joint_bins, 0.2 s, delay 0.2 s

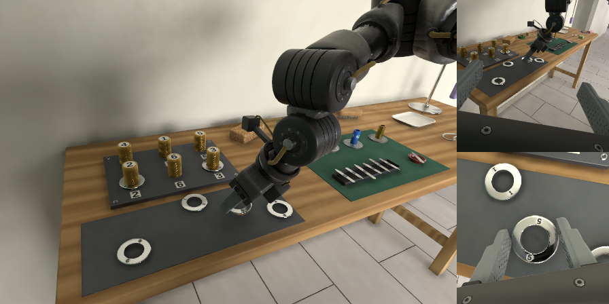R joints 100 63 -117 130 -70 -39 -6, 472 -424 48, 48 -19 -85, -35 -94 0, 54. L joints 62 36 -48 89 -54 43 -134, 546 80 242, -17 -98 -7, -98 18 -12, 110. Torso joints 671. Camera 369 -23 394, 26 -82 -51, -94 -34 6

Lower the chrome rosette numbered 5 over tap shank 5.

130 131 134 97 135 145 100 104 128 128 128 128 128 128 128 255 128
